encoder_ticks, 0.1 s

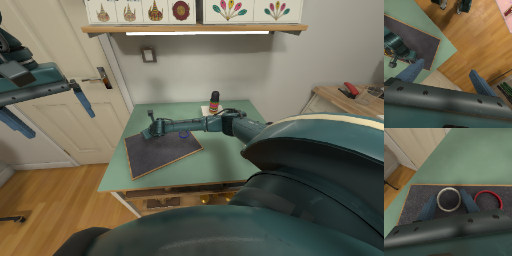R joints 57 34 -78 79 22 -46 -118, 649 -180 839, 75 7 -66, 9 -100 0, 58. L joints 109 18 -87 80 -74 102 -115, 479 49 1150, 0 0 -100, 0 100 0, 110. Torso joints 418. Base. Head -38 43. Camera 95 -51 1351, 57 -45 -68, -62 -79 0
2693,2436,1158,2950,2297,1530,706,58,3285,2250,1063,2958,1209,3207,734,110,418,0,0,2048,1613,2537

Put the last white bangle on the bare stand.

2725,2480,1165,3011,2345,1494,683,54,3285,2250,1063,2958,1209,3207,734,110,418,0,0,2048,1613,2537
